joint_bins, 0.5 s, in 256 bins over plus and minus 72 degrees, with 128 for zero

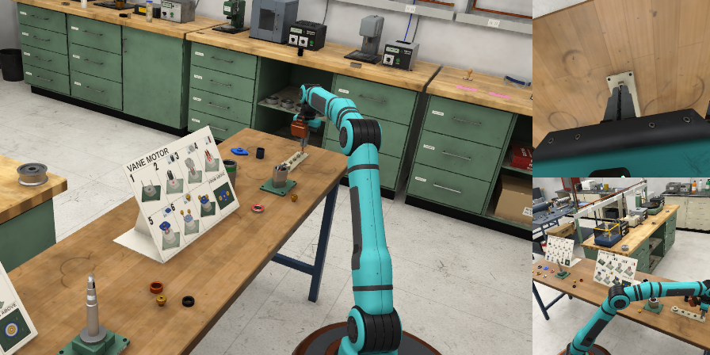R joints 67 32 66 0 81 -142, 412 -838 55, 0 0 -100, -96 26 0, 3. Camera 267 1308 924, 12 -89 -44, -98 -18 11

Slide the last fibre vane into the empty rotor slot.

128 127 119 128 138 131 0
